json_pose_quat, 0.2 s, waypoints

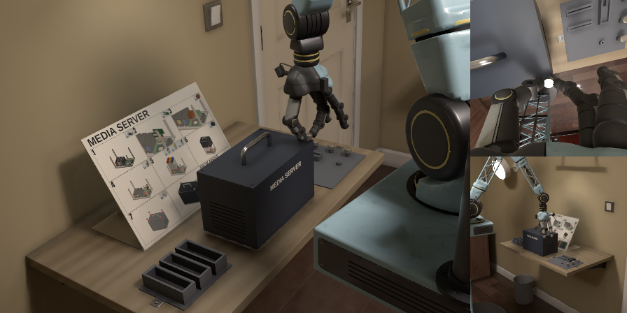R 537 -198 202, 0 0 -100, -12 -99 0, 15, tips 0 -20 175, 30 98 175, 0 18 178, -30 99 175. Base. Camera -271 776 796, 66 -59 -46, -70 -71 -8
{"arm": {"position": [0.537, -0.198, 0.202], "rotation": [0.001, -0.998, 0.060, 0.000], "gripper": 0.015, "thumb": [0.000, -0.020, 0.175], "index": [0.030, 0.098, 0.175], "middle": [0.000, 0.018, 0.178], "ring": [-0.030, 0.099, 0.175]}, "base": [0.000, 0.000, 0.000]}

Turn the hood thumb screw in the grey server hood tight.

{"arm": {"position": [0.536, -0.198, 0.200], "rotation": [0.001, -0.964, 0.266, 0.000], "gripper": 0.001, "thumb": [0.000, -0.007, 0.170], "index": [0.030, 0.098, 0.176], "middle": [0.000, -0.004, 0.168], "ring": [-0.030, 0.098, 0.175]}}
